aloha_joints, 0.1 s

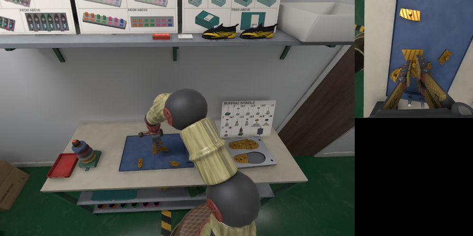R joints -14 20 30 90 1 39 102, 592 142 134, 0 1 -100, 100 1 0, 10. Torso joints 257. Base. Camera 57 170 950, 67 -21 -72, -30 -95 0
[-0.240, 0.355, 0.525, 1.573, 0.020, 0.678, 1.783, 0.07, 0.257, 0.000, 0.000, 0.000]

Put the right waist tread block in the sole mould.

[-0.173, 0.304, 0.545, 1.633, 0.008, 0.655, 1.638, 0.05, 0.257, 0.000, 0.000, 0.000]
